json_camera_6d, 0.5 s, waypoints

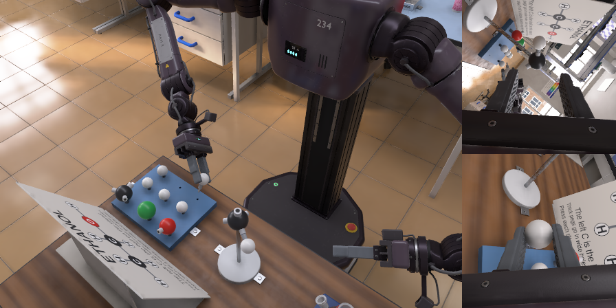R -77 67 1057, 28 91 -29, -54 -10 -84, 30. L 217 192 780, -92 4 38, -38 -23 -90, 47. Base. Camera 1653, -3 -69 -72
{"right": {"position": [-0.077, 0.067, 1.057], "rotation": [0.792, -0.393, -0.467, -0.541, -0.099, -0.835], "gripper": 0.030}, "left": {"position": [0.217, 0.192, 0.780], "rotation": [-0.047, 0.973, -0.227, -0.378, -0.227, -0.898], "gripper": 0.047}, "base": [0.000, 0.000, 0.000]}

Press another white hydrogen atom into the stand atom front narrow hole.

{"right": {"position": [0.004, 0.097, 0.992], "rotation": [0.944, -0.308, -0.118, -0.298, -0.643, -0.706], "gripper": 0.000}, "left": {"position": [0.217, 0.192, 0.780], "rotation": [-0.047, 0.973, -0.227, -0.379, -0.228, -0.897], "gripper": 0.047}, "base": [0.000, 0.000, 0.000]}
